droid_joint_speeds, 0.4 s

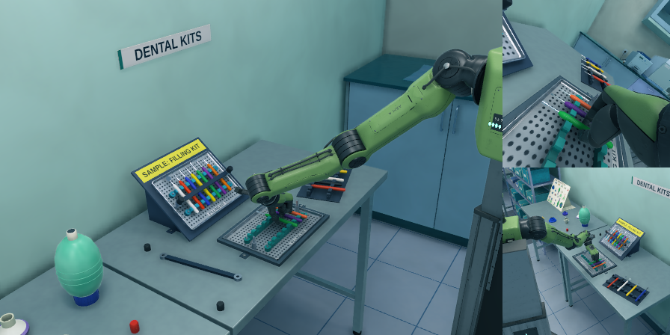R joints 28 35 37 -106 135, 330 -563 28, -13 -5 -99, -95 -28 14, 2, tips 16 35 124, 16 57 126, 7 45 63, -10 43 56. Torso joints 847. Base. Camera 1213 509 917, -52 -72 -45, -80 60 -4

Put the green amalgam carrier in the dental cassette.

[0.00, 0.01, 0.03, -0.03, -0.01, 0.95, -0.002, -0.013, 0.002, -0.001, 0.013, 0.002, 0.000, 0.000, 0.000, 0.000, 0.000, 0.000, 0.000, 0.000, 0.000, 0.000]
